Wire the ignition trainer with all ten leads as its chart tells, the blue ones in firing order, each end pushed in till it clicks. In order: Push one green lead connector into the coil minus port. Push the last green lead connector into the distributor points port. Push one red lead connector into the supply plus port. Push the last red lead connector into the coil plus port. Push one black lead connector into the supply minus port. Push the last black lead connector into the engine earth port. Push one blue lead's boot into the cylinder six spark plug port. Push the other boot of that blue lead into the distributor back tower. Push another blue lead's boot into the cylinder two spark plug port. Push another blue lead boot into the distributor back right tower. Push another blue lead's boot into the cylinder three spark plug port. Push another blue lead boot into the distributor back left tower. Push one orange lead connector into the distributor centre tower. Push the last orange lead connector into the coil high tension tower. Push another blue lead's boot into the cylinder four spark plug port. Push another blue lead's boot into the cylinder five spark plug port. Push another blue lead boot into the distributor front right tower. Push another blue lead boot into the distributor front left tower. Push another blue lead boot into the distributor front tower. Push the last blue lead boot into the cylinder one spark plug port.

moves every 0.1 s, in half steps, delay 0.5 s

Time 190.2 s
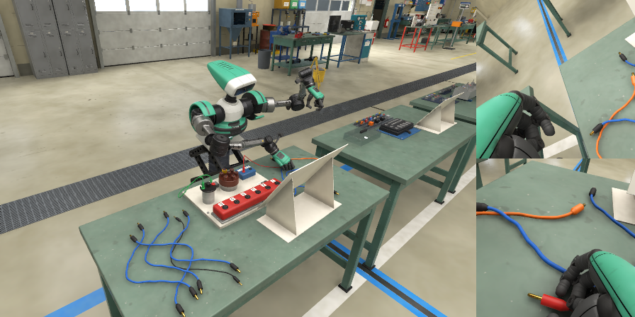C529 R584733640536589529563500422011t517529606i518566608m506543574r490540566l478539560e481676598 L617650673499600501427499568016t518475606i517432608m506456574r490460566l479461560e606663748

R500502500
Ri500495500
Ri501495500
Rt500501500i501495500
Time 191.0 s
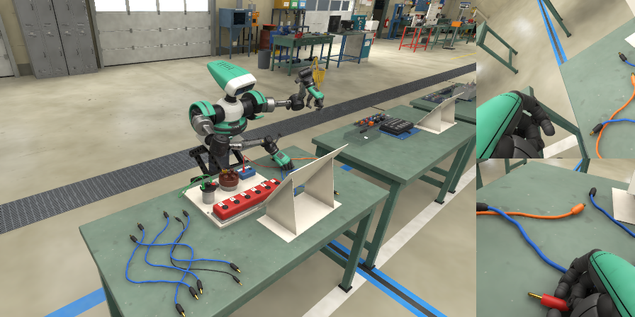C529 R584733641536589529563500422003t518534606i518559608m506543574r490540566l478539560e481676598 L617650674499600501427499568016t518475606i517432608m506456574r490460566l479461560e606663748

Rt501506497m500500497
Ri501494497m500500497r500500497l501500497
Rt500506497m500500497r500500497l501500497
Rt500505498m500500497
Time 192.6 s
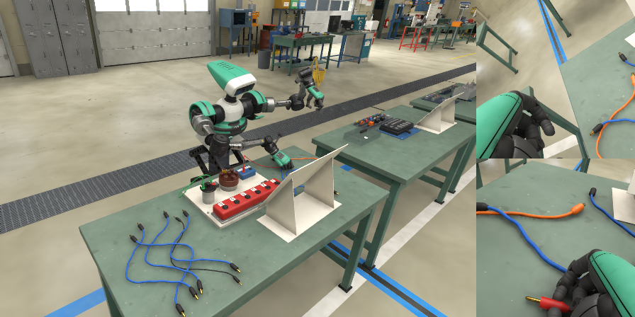C529 R584733641536589529563500422000t518535606i519556608m506544563r490541557l479540552e481676598 L617650674499600501427499568016t518475606i517432608m506456574r490460566l479461560e606663748

R490422493t501505498i500495497r500501499l500501500e487456490
R481406484497500501500t501504498e478444485
R466406473487498505500t501505498e472438485
R454416465476498509500t501506497i501494497e468438487
R447426457467498513500t501508496i501493496e468436492
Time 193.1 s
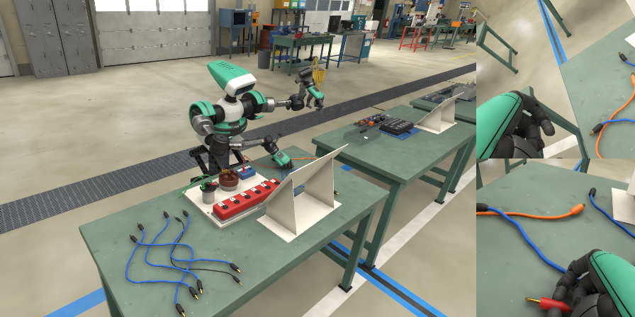C529 R584729640536589529563500422000t518535606i520556608m506545563r490543556l478541551e481674597 L617650673499600501427499568016t518475606i517432608m506456574r490460566l479461560e606663748

R442434455461498517500t501509496i501492496e470436497
R440442454460500519500t501510495i502491495e471440500
R439444451460502519500t501511494i502490494e467444500
R436450448462502520500e461452499
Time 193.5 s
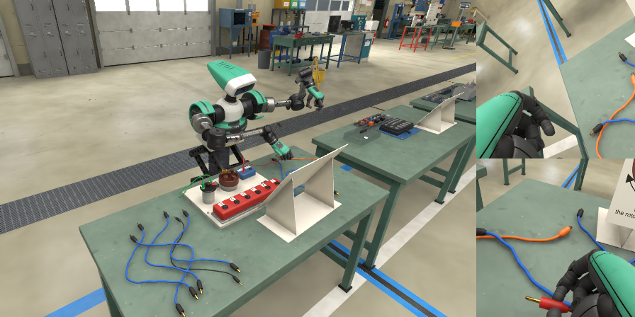C529 R578711636534591523563496423001t518534606i519556608m506545563r490543556l478542551e475661594 L617650674499600501427499568016t518475606i517432608m506456574r490460566l479461560e606663748

R433456444466502521500e456460499
R430462443469504523500t502510495e452468499
R429466440470504521500e447474499
R425470438473504520500e439474502
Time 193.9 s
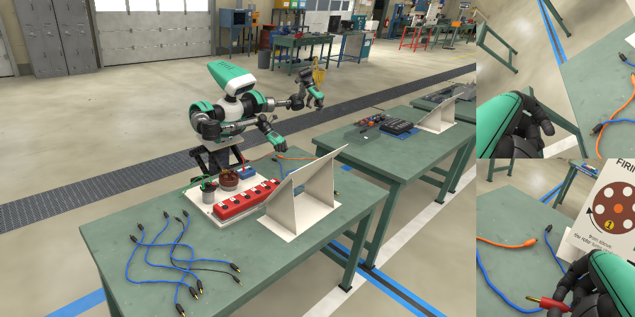C529 R566697625523597498565483426000t518535606i519556608m506545563r490543556l478542551e468648594 L617650674499600500427499568016t518475606i517432608m506456574r490460566l479461560e606663748

R424476436475504521500
R424478436477506520500
R424480436479506521500
R422484435481506522500
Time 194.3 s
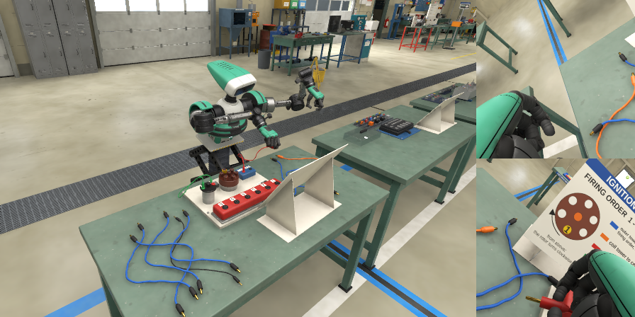C529 R550688613509596474566475430000t518535606i519556608m506545563r490543556l478542551e457641593 L617650673499600500427499568016t518475606i517432608m506456574r490460566l479461560e606663748

R423486433483508521500t501509496i502492495e430506507
R425488434483508521500t500505498i501495497e433506511
R425490434483508521500e437514512
R423492433485508522500t501506497e434522513
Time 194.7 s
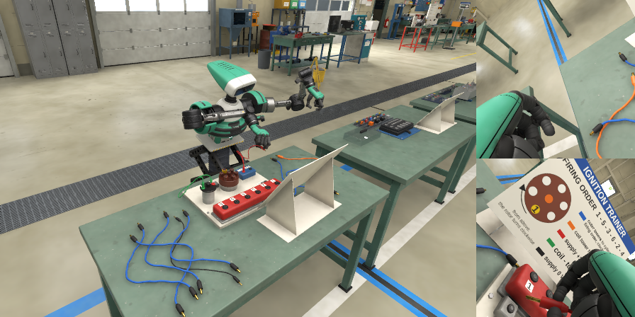C529 R534682598494590457568472432000t518535606i519556608m506545563r490543556l478542551e443640594 L617650673499600500427499568016t518475606i517432608m506456574r490460566l479461560e606663748

R423494433489508524500t501505498e440524516
R423494433488510525500e444522516
R423498433489510528500t500506497
R424500431493512530500t500508496i501492496
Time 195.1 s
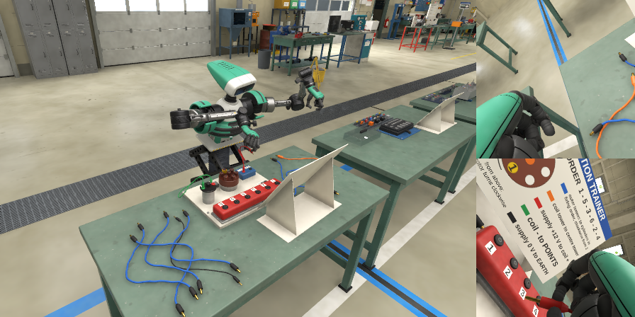C529 R516679584478582447569475432000t518535606i519556608m506545563r490543556l478542551e428642596 L617650674499600500427499568016t518475606i517432608m506456574r490460566l479461560e606663748

R425510429494512531500t501509496i502491496
R427522430497510530500t501510495i502490495
R431534436501510527500t501511495i502489494
R447550453502508519500t501512494
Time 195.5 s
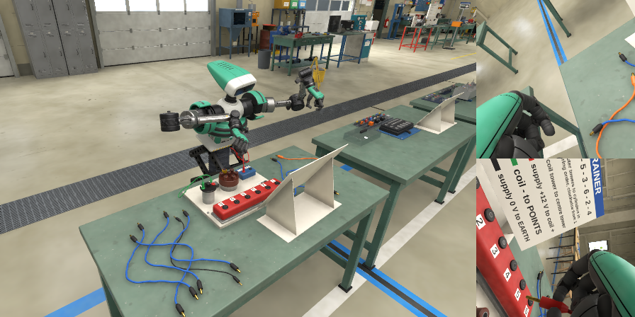C529 R501678571463573443568480430001t518535606i519556608m506545563r490543556l478542551e418646598 L617650673499600501427499568016t518475606i517432608m506456574r490460566l479461560e606663748

R467556471502504510500
R484550486t501510495i501490494
R495536496t500507497i500493496
R498518499t500506498i500494497e498500499
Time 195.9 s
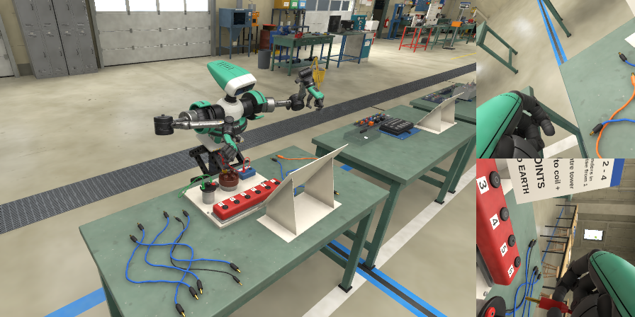C529 R482681554441560445565495424000t518535606i519555608m506545563r490543556l478542551e408654602 L617650673499600501427499568016t518475606i517432608m506456574r490460566l479461560e606663748

R499506502e500496500
Re500498500
Rt501506497
hold
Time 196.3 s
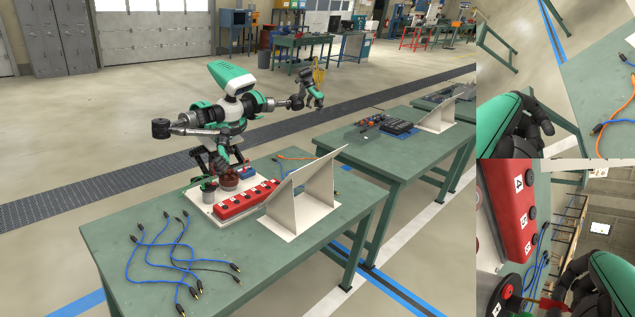C529 R475691548435556448563500422000t517535606i519555608m506545563r490543556l478542551e406658603 L617650673499600501427499568016t518475606i517432608m506456574r490460566l479461560e606663748

hold
R495500496499498493500
R493502492498498486500
R490502489498498481500
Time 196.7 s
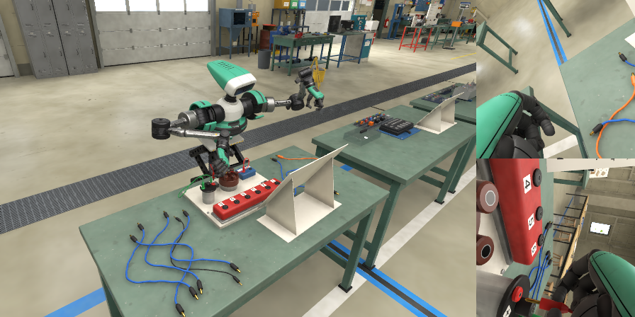C529 R475693549435556448563500422000t517535607i519556608m506545563r490543556l478542551e406658603 L617650674499600501427499568016t518475606i517432608m506456574r490460566l479461560e606663748

R492502489498498481500
R494502493497500488500
hold
hold
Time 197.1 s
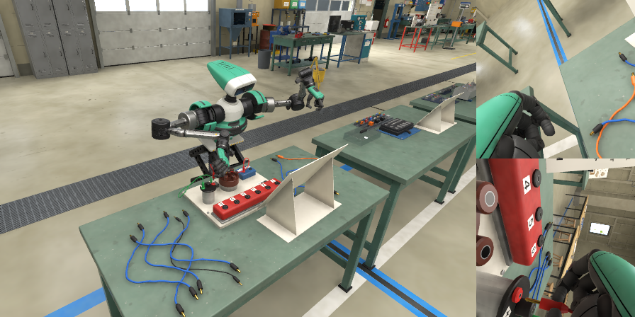C529 R474693548438558447563497423001t517535607i519556608m506545563r490543556l478542551e404659604 L617650673499600501427499568016t518475606i517432608m506456574r490460566l479461560e606663748

hold
R499500502
R499504502
R497506501502500501500
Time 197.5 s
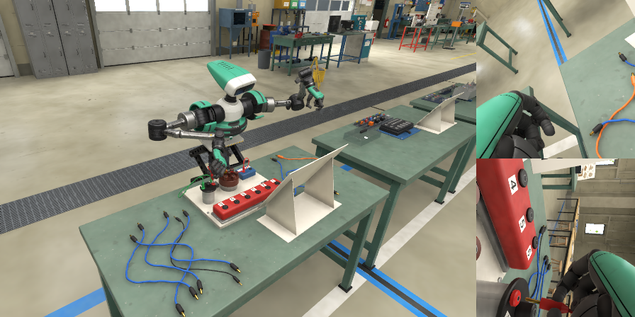C529 R473694546444563446563489423001t517535607i519556608m506545563r490543556l478542551e401661607 L617650673499600501427499568016t518475606i517432608m506456574r490460566l479461560e606663748

R498508499
R500506500
R500506500
R500506500
R500508500
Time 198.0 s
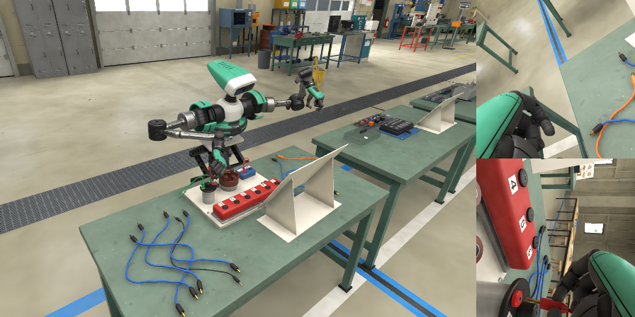C529 R473695546444563446563490423001t517535607i519556608m506545563r490543556l478542551e401662607 L617650673499600501427499568016t518475606i517432608m506456574r490460566l479461560e606663748

R502506501
R503502504
R503502504t501507497
R503502504
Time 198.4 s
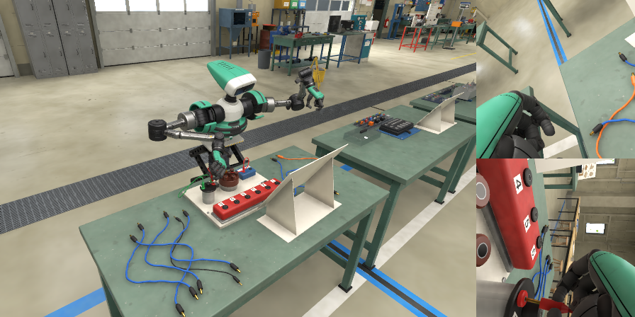C529 R473696546444563446563490423001t517535606i519556608m506545563r490543556l478542551e401662607 L617650673499600501427499568016t518475606i517432608m506456574r490460566l479461560e606663748

R503504504t501508497i501493496
R502506501t502509496i502492495
R500508500t502510495i502491494
R500508500t502511495i502490494
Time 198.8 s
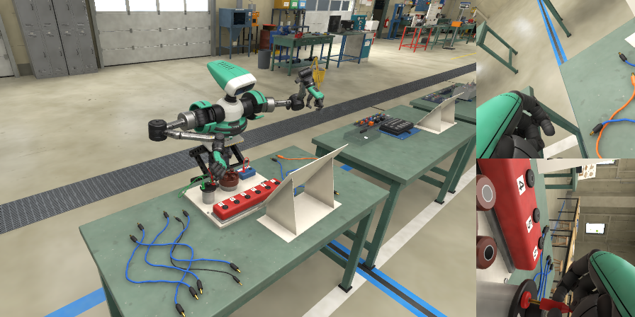C529 R473697546444563446563490423000t517535606i519556608m506545563r490543556l478542551e401662607 L617650674499600500427499568016t518475606i517432608m506456574r490460566l479461560e606663748

R499510502t502512494i502488493
R498512499
hold
hold
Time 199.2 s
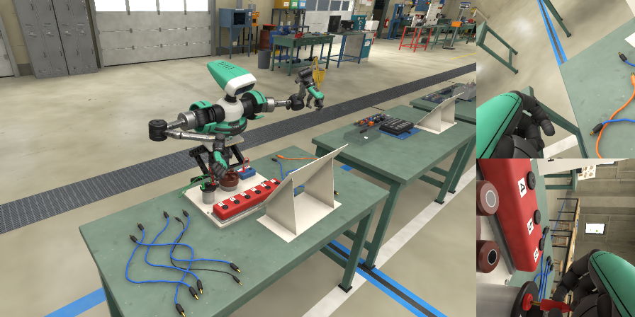C529 R474697547444563446563490423000t516535606i519556608m506545563r490543556l478542551e401661606 L617650674499600500427499568016t518475606i517432608m506456574r490460566l479461560e606663748

hold
R498506499500498500500t503514493i502486492
R497508501500496500500t503515492i502486491
hold
